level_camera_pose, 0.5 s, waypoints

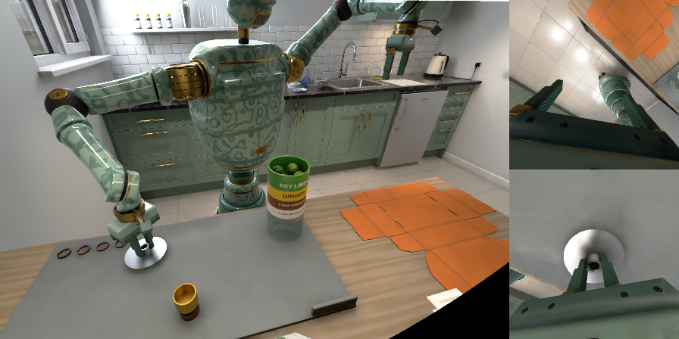R -316 510 438, 0 100 -1, -50 -1 -87, 25. L 497 134 884, 0 100 0, -76 0 -64, 110. Base. Camera 1366, -1 51 86, 100 2 0
R421627360500600499450499413025 L624533471500600500424500436110 B500500500

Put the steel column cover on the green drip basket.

R421614360500600499452499412014
